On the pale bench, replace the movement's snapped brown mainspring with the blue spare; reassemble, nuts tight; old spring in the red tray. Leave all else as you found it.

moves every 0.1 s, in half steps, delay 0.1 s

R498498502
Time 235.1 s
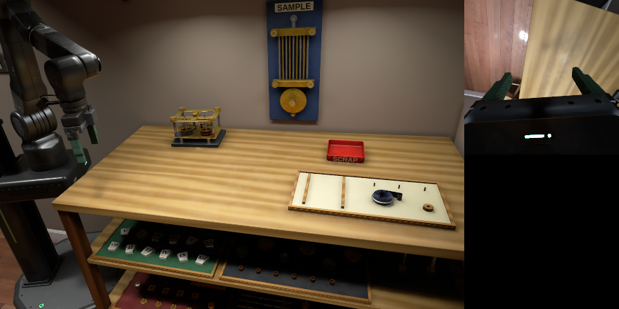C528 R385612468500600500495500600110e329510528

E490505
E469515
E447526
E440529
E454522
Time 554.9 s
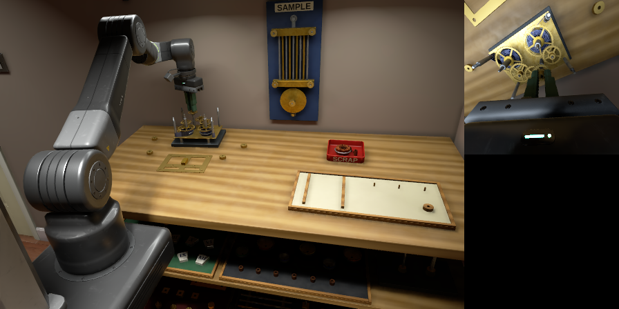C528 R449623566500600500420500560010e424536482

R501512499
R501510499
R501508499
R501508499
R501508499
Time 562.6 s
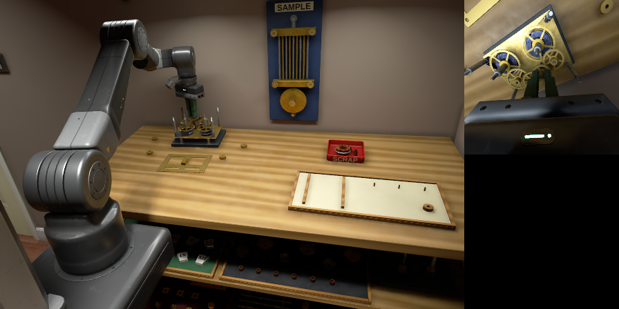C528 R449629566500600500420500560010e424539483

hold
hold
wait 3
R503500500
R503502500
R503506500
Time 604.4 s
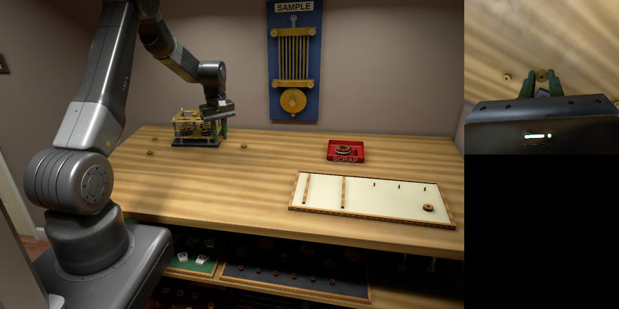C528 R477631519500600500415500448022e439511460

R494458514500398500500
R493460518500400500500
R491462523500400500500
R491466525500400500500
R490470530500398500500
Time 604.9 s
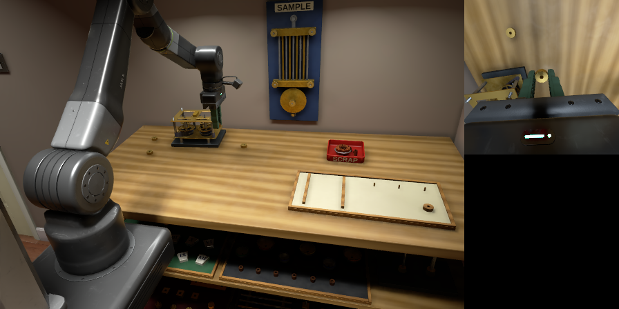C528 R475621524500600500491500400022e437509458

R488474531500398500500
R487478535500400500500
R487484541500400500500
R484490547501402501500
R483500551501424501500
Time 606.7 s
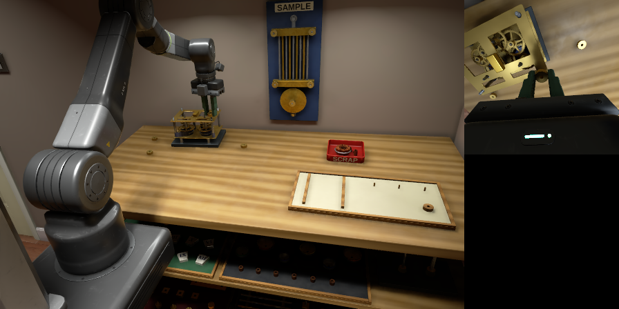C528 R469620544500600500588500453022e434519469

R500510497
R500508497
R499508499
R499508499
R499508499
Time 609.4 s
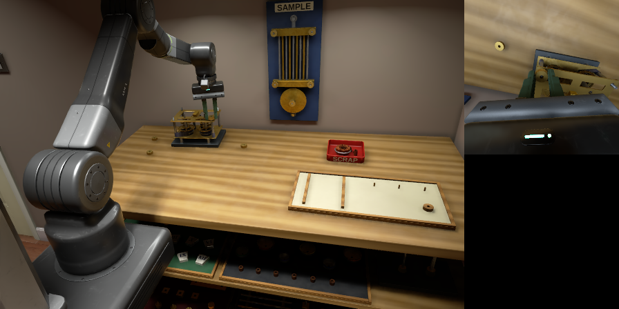C528 R469623544500600500401500515022e434521470

R499500499500620500500
R499500499500620500500
R499500499500620500500
R499500499500620500500
R499500499500620500500
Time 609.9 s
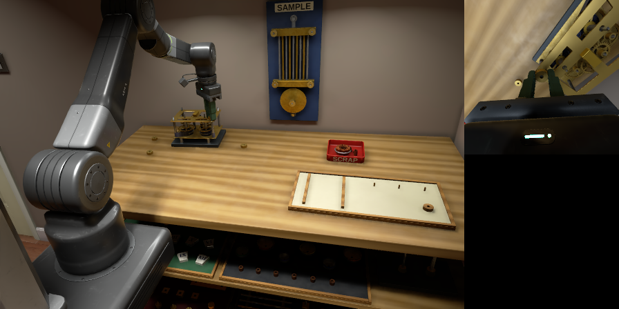C528 R469624544500600500469500595022e434521470

R499500499500620500500
R500500497500620500500
R500500497500622500500
R500500497500622500500
R499500499500620500500
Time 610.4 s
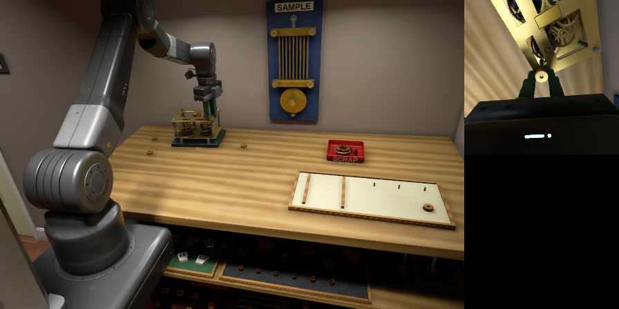C528 R469624544500600500572500569022e434521470

R499500499500620500500
R499500499500612500500
R499500499500570500500
R500500497500526500500
hold
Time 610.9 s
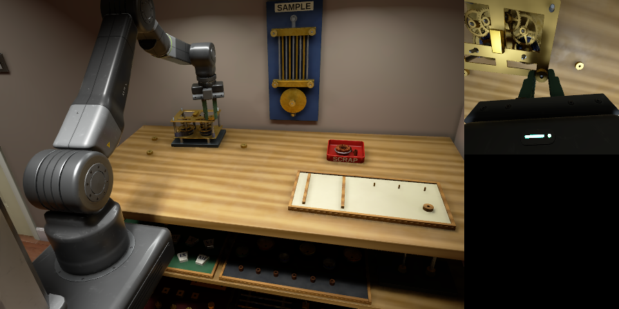C528 R469624544500600500600500500022e434521470

hold
R500500497500500500510
R499500499500500500508
hold
hold
R500498497500490500500
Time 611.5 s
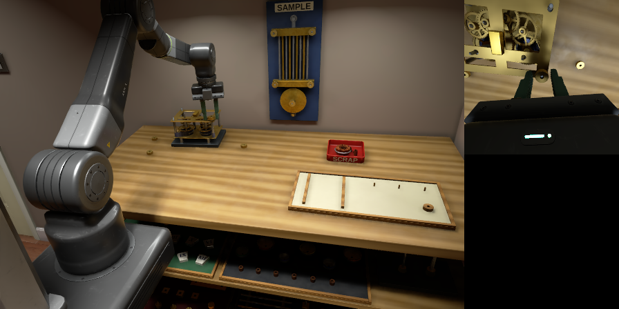C528 R469624544500600500600500500032e434521470

R500498497500450500500
R500498497500406500500
R500498497500384500500
R499498499500380500500
R499498499500380500500
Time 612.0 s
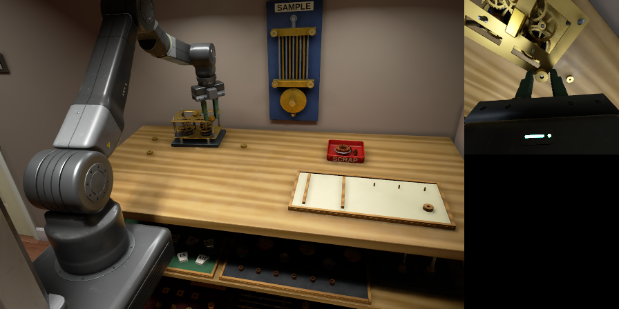C528 R469624544500600500577500564030e434521470

R499498499500380500500
R500498497500380500500
R500498497500380500500
R501498499500380500500
R500498500500380500500
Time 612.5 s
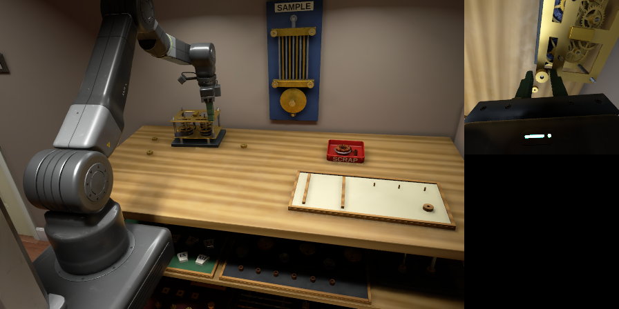C528 R469624544500600500477500597030e434521470

R499498499500380500500
R499498499500380500500
R500498497500378500500
R500500497500378500500
R499498499500380500500
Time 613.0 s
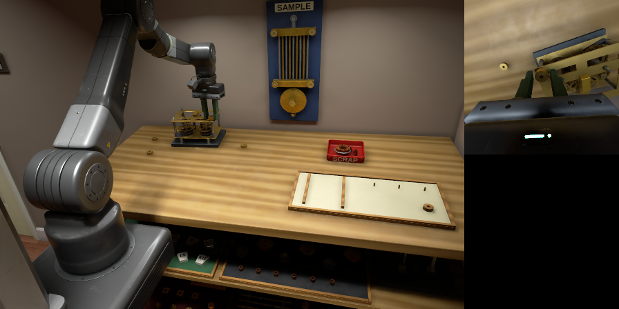C528 R469624544500600500402500521030e434521470

R499498499500380500500
R499498499500380500500
R500500497500380500500
R500498497500380500500
R500498497500380500500
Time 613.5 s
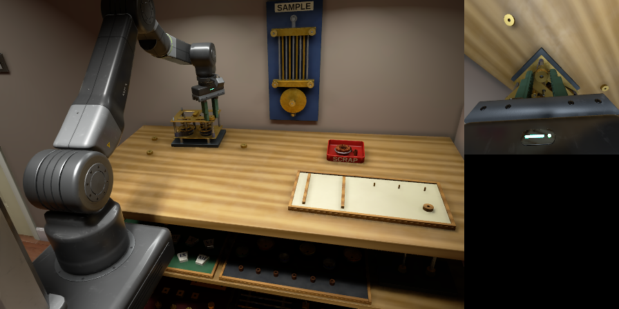C528 R469624544500600500438500422030e434521470

R499498499501380499500
R499498499501380499500
R499498499500380500500
R500498497500388500500
R500498497500428500500
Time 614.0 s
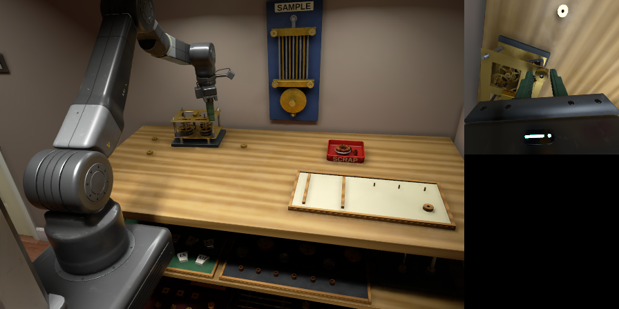C528 R469624544500600500542500409030e434521470

hold
hold
hold
R500498500500500500470
hold
hold
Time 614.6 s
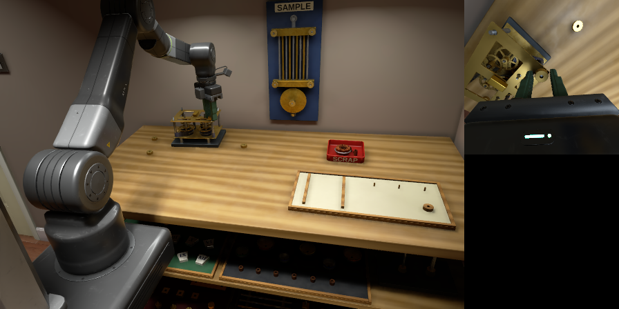C528 R469624544500600500561500420030e434521470

hold
hold
hold
R499500499500528500500
R499500499500574500500
R499500499500608500500
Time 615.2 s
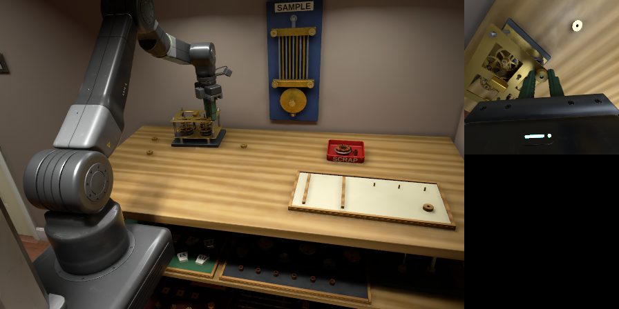C528 R469624544500600500548500412023e434521470

R499500499500618500500
R499500499500620500500
R499500499501620499500
R499500499501620499500
R499500499500620500500
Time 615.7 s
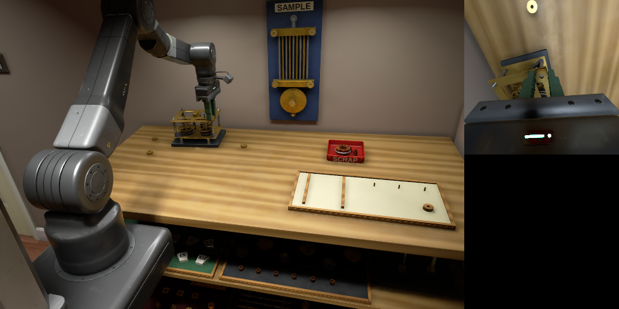C528 R469624544500600500444500417023e434521470

R499500499500620500500
R499500499500622500500
R499500499500622500500
R499500499501620499500
R499500499501620499500
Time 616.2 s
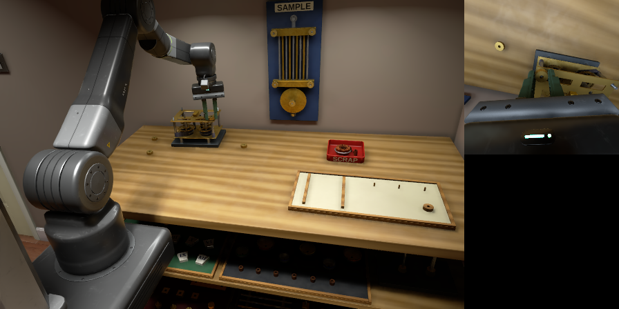C528 R469624544500600500401500515023e434521470

R499500499500620500500
R499500499500620500500
R499500499500620500500
R499500499500620500500
R500500497500620500500
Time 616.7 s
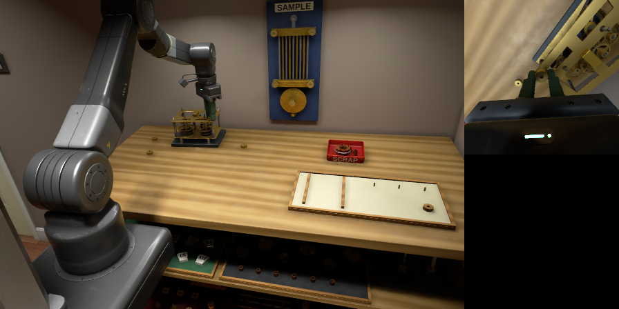C528 R469624544500600500469500595023e434521470

R500500497500620500500
R500500497500622500500
R500500497500622500500
R500500497500620500500
R500500497500620500500
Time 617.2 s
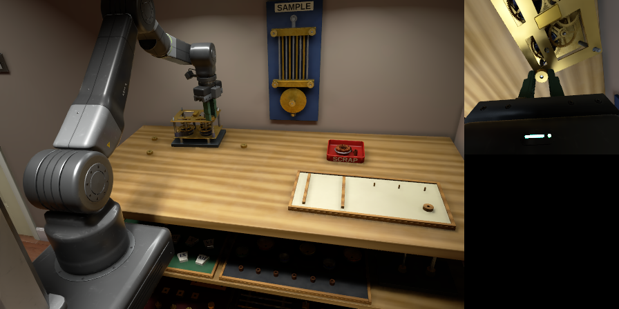C528 R469624544500600500572500569023e434521470

R500500497500620500500
R500500497500594500500
R500500497500546500500
hold
R500500497500502500500
